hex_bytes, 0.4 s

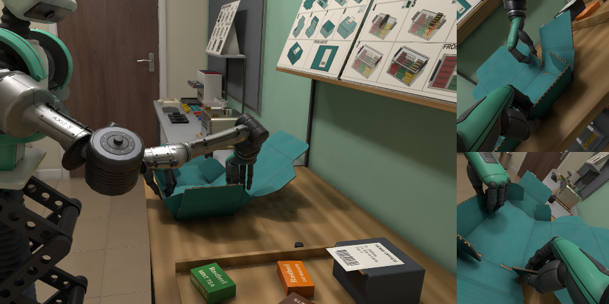R 26 393 964, 0 100 0, -18 0 98, 4, tips 15 34 125, 21 53 126, 4 53 126, -13 56 123, -28 55 109. L -166 431 1030, 25 97 4, -97 25 2, 0, tips 15 -40 123, 21 -55 125, 4 -50 125, -12 -45 120, -28 -50 109. Base. Camera 459, 1 28 96, 100 -3 0

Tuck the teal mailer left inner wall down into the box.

8057FD800800800800FFF8289587597EF74C7A28047A37C08067D67E07FF7F0800800800800800800800FFF8008008008037F380C8008008007FF8117F4800800800800800800
